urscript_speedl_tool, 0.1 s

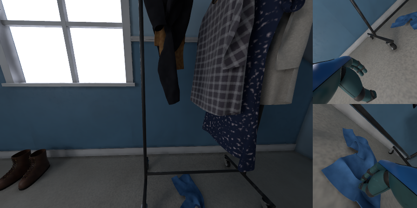R 252 890 466, 0 100 0, 52 0 85, 0, tips 17 42 122, 21 54 125, 3 47 123. L -296 679 262, 0 100 0, 5 0 -100, 57, tips 15 -11 124, 21 -83 125, 4 -83 125. Base. Head -3 14. Camera 905, 0 25 97, 100 0 0

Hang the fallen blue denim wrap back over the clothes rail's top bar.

speedl(in_tool([0.000, 0.000, 0.000, 0.00, 0.00, 0.00]), a=5) # right
rq_move(255) # right
set_thumb([-0.005, 0.012, -0.006]) # right
set_index([0.000, 0.000, 0.000]) # right
set_middle([0.000, 0.000, 0.000]) # right
speedl(in_tool([0.000, 0.000, 0.000, 0.00, 0.00, 0.00]), a=5) # left
rq_move(104) # left
set_thumb([0.000, 0.000, 0.000]) # left
set_index([0.000, 0.000, 0.000]) # left
set_middle([0.000, 0.000, 0.000]) # left
set_base([0.000, 0.000, 0.00])
set_head([0.00, 0.00])
